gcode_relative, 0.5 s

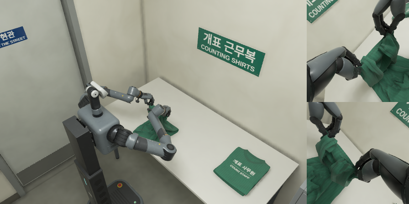R 573 -75 246, 14 6 -99, 93 34 15, 0, tips 17 45 120, 25 59 124, 6 58 124, -13 55 121. L 575 106 246, 15 -6 -99, -92 36 -16, 0, tips 17 -44 121, 25 -58 124, 6 -57 124, -13 -53 121. Base. Camera -438 -1146 1668, 49 58 -65, 74 -67 -4

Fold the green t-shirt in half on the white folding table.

G4 P0
